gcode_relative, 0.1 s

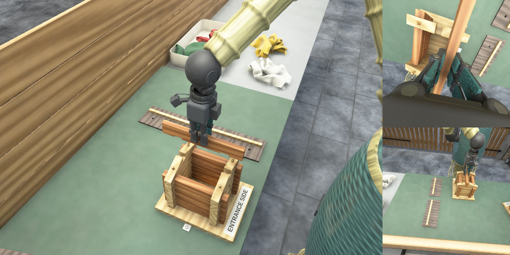R 557 13 270, 1 -1 -100, 18 -98 1, 15. Base. Camera 231 499 880, 42 -57 -70, -81 -59 -1

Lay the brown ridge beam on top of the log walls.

G91 G1 X-6.8 Y6.4 Z-6.7 A0.0 B0.0 C0.0 S0.0
